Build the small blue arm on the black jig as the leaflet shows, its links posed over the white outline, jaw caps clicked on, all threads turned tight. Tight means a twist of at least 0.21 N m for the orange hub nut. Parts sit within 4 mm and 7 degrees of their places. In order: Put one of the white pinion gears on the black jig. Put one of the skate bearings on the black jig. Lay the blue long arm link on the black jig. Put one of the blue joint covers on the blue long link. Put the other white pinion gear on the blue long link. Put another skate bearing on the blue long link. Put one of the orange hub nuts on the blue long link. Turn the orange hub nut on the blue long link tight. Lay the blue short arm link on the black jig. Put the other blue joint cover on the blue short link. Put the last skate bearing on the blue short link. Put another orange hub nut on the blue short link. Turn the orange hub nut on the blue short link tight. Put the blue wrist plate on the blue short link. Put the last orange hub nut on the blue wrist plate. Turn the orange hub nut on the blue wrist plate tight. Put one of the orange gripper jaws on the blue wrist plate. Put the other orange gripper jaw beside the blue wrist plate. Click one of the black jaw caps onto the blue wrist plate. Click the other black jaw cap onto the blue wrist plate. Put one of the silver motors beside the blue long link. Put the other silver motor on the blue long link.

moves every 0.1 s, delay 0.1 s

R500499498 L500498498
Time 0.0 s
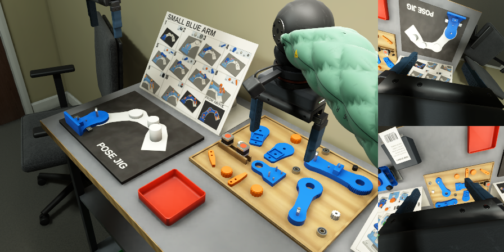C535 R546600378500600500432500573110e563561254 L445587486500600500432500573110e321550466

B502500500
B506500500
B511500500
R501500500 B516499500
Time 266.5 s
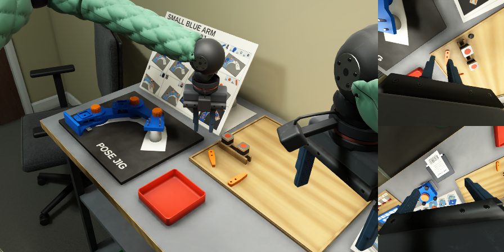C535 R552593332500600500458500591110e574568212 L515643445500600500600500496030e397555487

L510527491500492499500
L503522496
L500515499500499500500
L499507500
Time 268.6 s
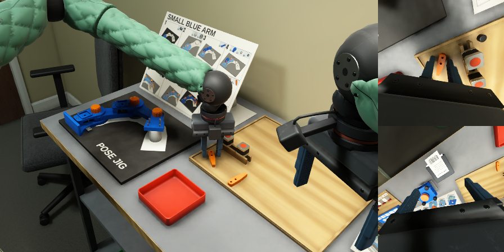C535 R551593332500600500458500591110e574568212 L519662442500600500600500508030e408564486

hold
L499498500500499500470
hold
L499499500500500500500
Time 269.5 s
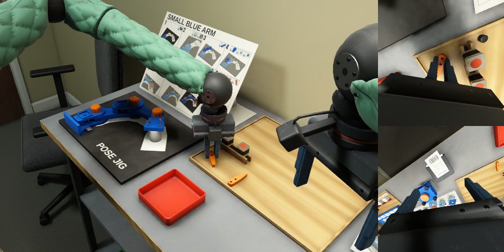C535 R551593332500600500458500591110e574568212 L519662442500600500600500509015e408565486

L491478503
L483467507500501500500e483486502
L470461513500502500500e469483504
L458460518500502500500e455486506
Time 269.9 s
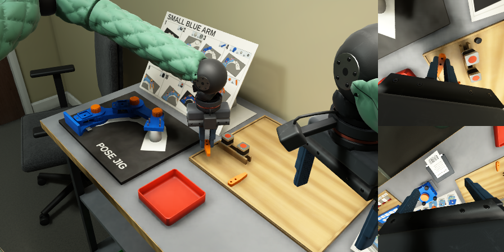C535 R551593332500600500458500591110e574568212 L514652445501600500600499508015e402560487

L450463522500503500500e446490506
L448469524500503501500e447495504
L453480522500502501500e452501503
L460491518500502501500e461505502
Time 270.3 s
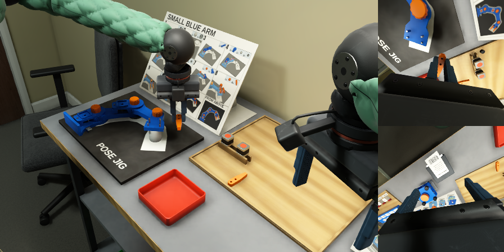C535 R551593332500600500458500591110e574568212 L494637454501600500600499504015e378555490

L470500513500502501500e474506501
L480505509
L489508505
L495509501
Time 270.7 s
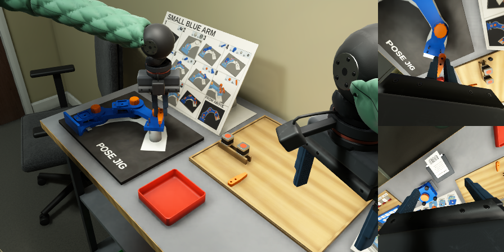C535 R551593332500600500458500591110e574568211 L482638460500600500600500502015e363557490

L498507500
L499503500
hold
hold
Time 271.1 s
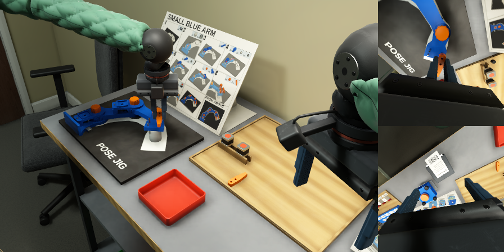C535 R551593332500600500458500591110e574568212 L482641460500600500600500502015e362558490

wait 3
L499500499
hold
hold
L499498500
hold
hold
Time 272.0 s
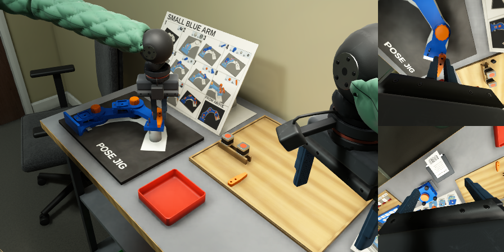C535 R551593332500600500458500591110e574568212 L482641460500600500600500502015e362558490

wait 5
L499500499499501500500
L498502499
L498503500
L499504500
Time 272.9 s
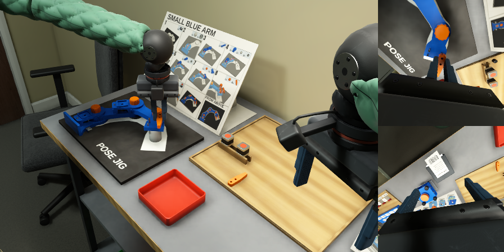C535 R551593332500600500458500591110e574568212 L482642459500600499600500501015e362559491

L499504500
L499504500
L499504500
L499504500
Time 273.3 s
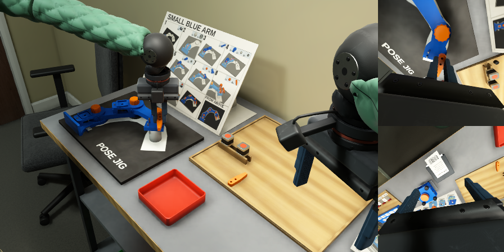C535 R551593332500600500458500591110e574568212 L482644460500600499600500501015e363560491

L499505500
L499505499
L499504499e505501501
L499504500e504500501
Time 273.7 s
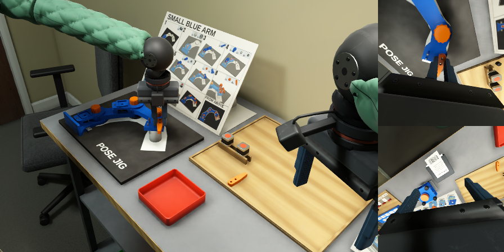C535 R551593332500600500458500591110e574568212 L482647459500600500600500501015e363561491

hold
L499499500
hold
hold
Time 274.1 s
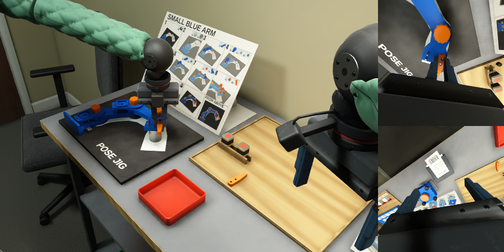C535 R551593332500600500458500591110e574568212 L482647460500600500600500501015e363561491

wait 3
L499499500500500499510
L499499499500500499508
L499499499500500500500
hold
